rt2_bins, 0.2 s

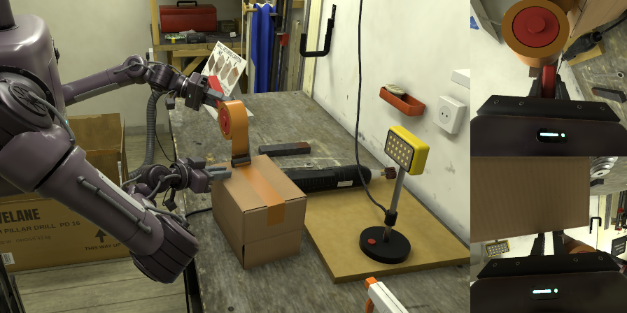R 494 90 201, 94 26 -24, -26 97 2, 15. L 563 272 321, 81 -50 -30, -2 50 -87, 22. Base. Camera 191 -799 765, 31 82 -48, 94 -34 1

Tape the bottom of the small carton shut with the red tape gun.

0 128 128 128 128 128 128 220 127 151 114 104 127 128 255 128 128 128
